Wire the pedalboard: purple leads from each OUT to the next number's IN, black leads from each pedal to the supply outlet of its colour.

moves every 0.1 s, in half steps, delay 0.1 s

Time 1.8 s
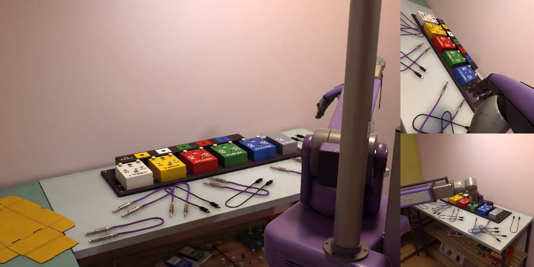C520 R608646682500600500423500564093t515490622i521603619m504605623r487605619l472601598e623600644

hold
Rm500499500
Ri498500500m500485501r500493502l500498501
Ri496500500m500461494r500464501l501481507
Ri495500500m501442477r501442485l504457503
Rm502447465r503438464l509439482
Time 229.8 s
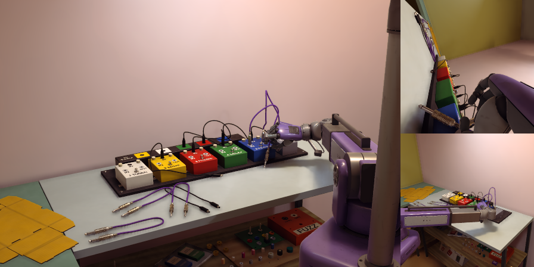C520 R558683717430561537429442461009t518528604i518568605m506536587r492531578l482532570e611663688

R496534503496498503500
R491528506
R485520507
R485514507
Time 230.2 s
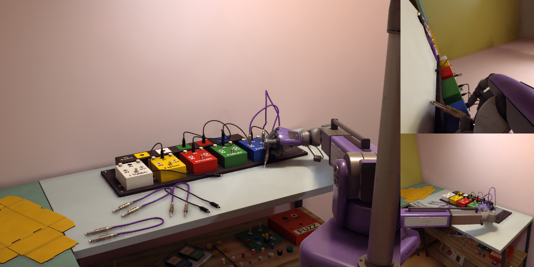C520 R557690717429561535430440462009t518528604i518568605m506536587r492531578l482532570e610669690

R490508502
hold
hold
R500498500
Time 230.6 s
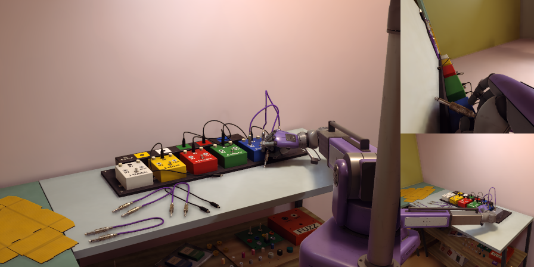C520 R555691718429561535430440462009t518528604i518568605m506536587r492531578l482532570e609670690

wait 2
Ri500499500
Rt500504500i501496500
Rt500505500i501495499
Ri501495499
Ri500495499
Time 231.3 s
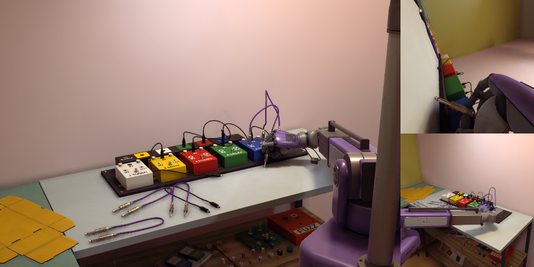C520 R555691718429561535430440462003t518532604i519564605m506536587r492531578l482532570e609670690

Ri500495499
Rt500501500i500495499
Rt500502500i501495499
Rt500504500i501495499
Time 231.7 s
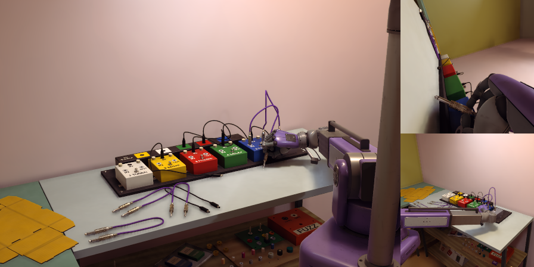C520 R555691718429561535430440462000t518533604i519559604m506536587r492531578l482532570e609670690

Rt500501499i500499499
Rt500503497i500497498m500499497r500499497l501499498
Rm500498496r500499496l502499496
Rt501504498i501496498m500498496r500499496
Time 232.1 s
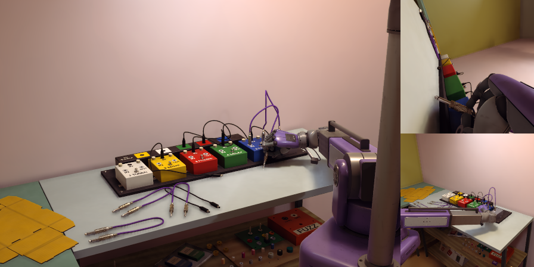C520 R555691718429561535430440462000t518535604i519558604m506535584r492531576l482532568e609670690

Ri501495498m500498496r500499496l502499496
Rt500503499m500498496r500499496l501499496
Rm500499496r500499496l501499496
Rm500499496r500499496l501500497
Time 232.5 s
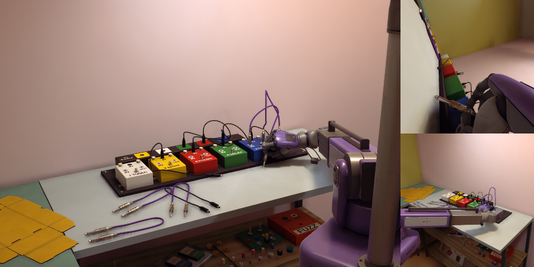C520 R555691718429561535430440462000t518536604i519558604m506533580r492530572l483530563e609670690

Rt500503498m500499496r500499496l501500498
R500496498t500506496i501493495m500499496r500499496
R504492497t501511493i503488492m500500497r500500497l500501499
R507484495t502516489i504483487m500500497r500500497l500501499
